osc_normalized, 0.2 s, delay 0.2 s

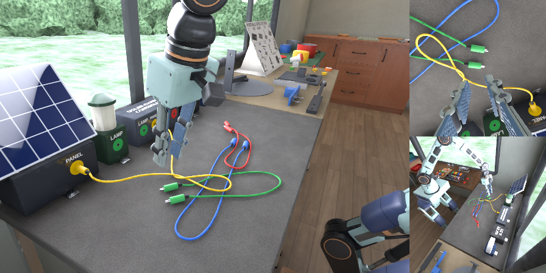R 512 275 93, 24 -5 -97, 20 98 0, 29. Base. Camera 261 608 338, 42 -79 -46, -87 -48 3

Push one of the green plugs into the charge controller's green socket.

[-0.011, -0.005, -0.001, 0.000, -0.007, 0.456, 0.59, 0.000, 0.000, 0.000]
